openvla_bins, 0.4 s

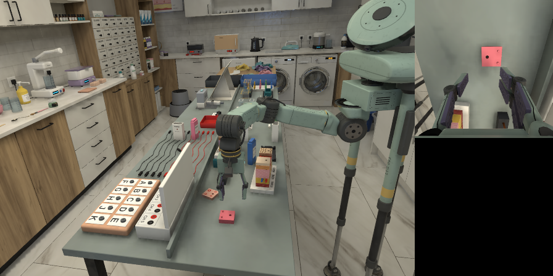R 86 188 949, 8 91 40, -98 0 20, 62. Base. Camera 631, -6 -92 -39

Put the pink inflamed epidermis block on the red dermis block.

113 149 118 128 127 128 132 128 128 128
